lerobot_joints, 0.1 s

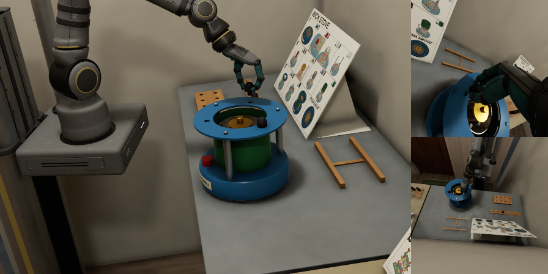R joints -54 7 -46 116 -27 29 51, 498 39 225, 0 0 -100, 94 -34 0, 17, tips 13 23 104, 20 53 105, 5 53 105. Torso joints 566. Base. Camera 609 -1187 734, -17 87 -46, 99 14 -10
{"j1.pos": -54.3, "j2.pos": 7.0, "j3.pos": -45.7, "j4.pos": 116.2, "j5.pos": -27.2, "j6.pos": 29.0, "j7.pos": 50.8, "grip.pos": 22, "thumb_x.pos": 12.9, "thumb_y.pos": 23.3, "thumb_z.pos": 104.2, "index_x.pos": 19.9, "index_y.pos": 53.2, "index_z.pos": 105.2, "middle_x.pos": 5.0, "middle_y.pos": 53.3, "middle_z.pos": 105.0, "t1.pos": 565.7, "forward.pos": 0.0, "left.pos": 0.0, "turn_left.pos": 0.0}

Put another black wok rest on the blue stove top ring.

{"j1.pos": -54.0, "j2.pos": 8.1, "j3.pos": -45.6, "j4.pos": 116.7, "j5.pos": -26.8, "j6.pos": 27.6, "j7.pos": 51.1, "grip.pos": 3, "thumb_x.pos": 12.9, "thumb_y.pos": 36.3, "thumb_z.pos": 100.2, "index_x.pos": 18.8, "index_y.pos": 46.5, "index_z.pos": 103.2, "middle_x.pos": 4.9, "middle_y.pos": 48.2, "middle_z.pos": 103.0, "t1.pos": 565.7, "forward.pos": -0.2, "left.pos": 0.1, "turn_left.pos": 0.0}
